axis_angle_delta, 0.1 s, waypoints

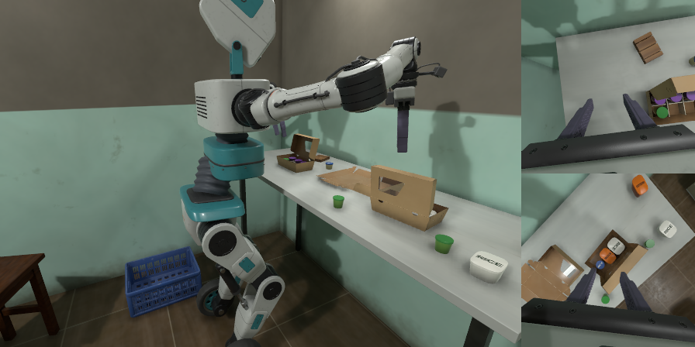R 427 -429 223, 8 -8 -99, -76 -65 -1, 56. L 456 377 139, 25 1 -97, 5 -100 0, 70. Base. Camera -257 -946 390, 38 87 -31, 91 -41 -1

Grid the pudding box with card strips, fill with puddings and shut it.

right position: -0.2 -7.9 -0.2; rotation: 0.13 0.16 -0.98 8.7
left position: 0.0 0.0 0.0; rotation: -0.02 -0.38 -0.92 0.7
base: 0.0 0.0 0.0
